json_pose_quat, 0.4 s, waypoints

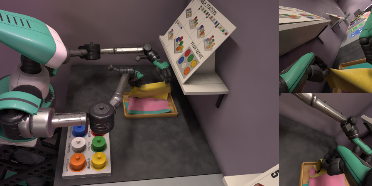R 536 225 884, 7 13 -99, 48 87 15, 0, tips 15 47 121, 20 58 125, 4 58 124, -13 55 122, -28 57 109. L 724 217 920, 31 -45 -84, -45 71 -54, 0, tips 14 -45 122, 21 -56 126, 4 -56 124, -13 -52 122, -27 -54 109. Base. Camera 390 -809 1694, 14 76 -64, 99 -10 10
{"right": {"position": [0.536, 0.225, 0.884], "rotation": [0.017, 0.249, 0.966, 0.071], "gripper": 0.000, "thumb": [0.015, 0.047, 0.121], "index": [0.020, 0.058, 0.125], "middle": [0.004, 0.058, 0.124], "ring": [-0.013, 0.055, 0.122], "little": [-0.028, 0.057, 0.109]}, "left": {"position": [0.724, 0.217, 0.920], "rotation": [0.087, -0.271, 0.920, -0.270], "gripper": 0.000, "thumb": [0.014, -0.045, 0.122], "index": [0.021, -0.056, 0.126], "middle": [0.004, -0.056, 0.124], "ring": [-0.013, -0.052, 0.122], "little": [-0.027, -0.054, 0.109]}, "base": [0.000, 0.000, 0.000]}

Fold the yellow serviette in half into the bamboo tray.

{"right": {"position": [0.536, 0.200, 0.881], "rotation": [0.016, 0.249, 0.966, 0.070], "thumb": [0.017, 0.057, 0.116], "index": [0.020, 0.048, 0.121], "middle": [0.004, 0.056, 0.123]}, "left": {"position": [0.724, 0.193, 0.918], "rotation": [0.086, -0.277, 0.921, -0.261], "thumb": [0.017, -0.059, 0.116], "index": [0.021, -0.043, 0.121], "middle": [0.005, -0.053, 0.122]}}
